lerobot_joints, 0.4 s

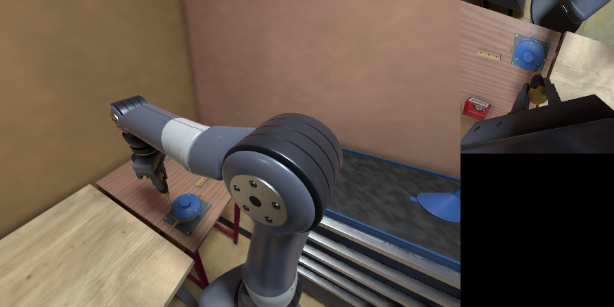R joints -29 13 78 0 88 139, 404 188 229, 2 0 -100, -94 35 -2, 31. Torso joints 476. Base. Camera 19 121 612, 71 -30 -64, -39 -92 0
{"j1.pos": -28.8, "j2.pos": 13.2, "j3.pos": 78.5, "j4.pos": -0.5, "j5.pos": 87.5, "j6.pos": 139.2, "grip.pos": 28, "t1.pos": 476.0, "forward.pos": 0.0, "left.pos": 0.0, "turn_left.pos": 0.0}

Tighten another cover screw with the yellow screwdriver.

{"j1.pos": -28.8, "j2.pos": 13.2, "j3.pos": 78.0, "j4.pos": -0.4, "j5.pos": 88.1, "j6.pos": 139.0, "grip.pos": 19, "t1.pos": 475.8, "forward.pos": 0.0, "left.pos": 0.0, "turn_left.pos": 0.0}
